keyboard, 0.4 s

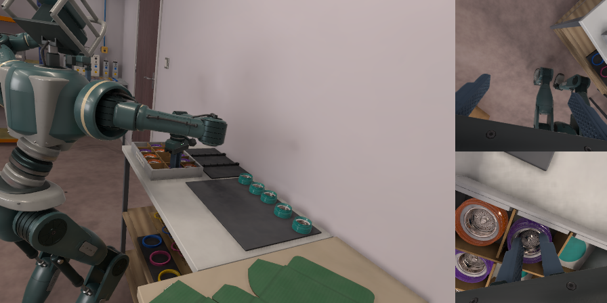R -156 461 1160, 0 100 0, -42 0 -91, 23. L -670 199 1382, 0 100 0, 90 0 -43, 110. Base. Camera 499, 4 30 95, 99 -15 0

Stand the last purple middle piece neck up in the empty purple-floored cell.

R> d14 r39 w1 x7
